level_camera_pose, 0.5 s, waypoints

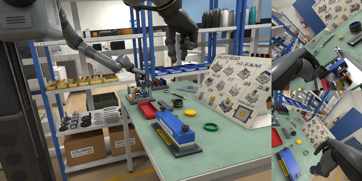R 133 56 531, -1 100 -1, 80 1 60, 23, tips 17 19 124, 26 73 125, 6 44 75, -13 40 67. L 20 293 1143, 7 100 4, -96 8 -26, 5, tips 15 -39 122, 25 -59 125, 6 -60 125, -14 -43 56. Base. Camera 377, -2 28 96, 100 8 0
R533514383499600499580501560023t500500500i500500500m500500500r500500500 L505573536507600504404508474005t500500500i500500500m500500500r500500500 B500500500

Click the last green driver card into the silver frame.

Rm500500499 L505575536515599506405516472000t510454468i498530484m500527484
